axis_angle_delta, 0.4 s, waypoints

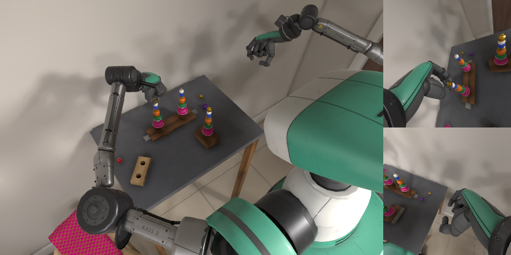R 515 -274 208, -12 41 -90, 99 0 -14, 17, tips 17 24 106, 17 69 108, 7 44 74, -10 40 66, -21 39 60. L 604 102 181, 1 0 -100, -54 84 0, 6, tips 15 -38 124, 24 -60 126, 6 -57 125, -10 -40 62, -21 -39 56. Base. Camera 39 348 841, 48 -34 -81, -59 -81 -1

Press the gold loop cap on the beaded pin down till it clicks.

right position: 0.0 0.0 0.0; gripper: 1.7; thumb: 0.0 0.0 0.0; index: -0.1 0.0 0.0; middle: 0.0 0.0 0.0; ring: 0.0 0.0 0.0; little: 0.0 0.0 0.0
left position: -0.1 -0.1 0.3; gripper: 0.0; thumb: 0.0 -0.8 -0.2; index: 0.0 0.4 -0.2; middle: 0.0 0.4 -0.2; ring: 0.0 0.0 -0.4; little: 0.0 -0.1 -0.3
base: 0.0 0.0 0.0
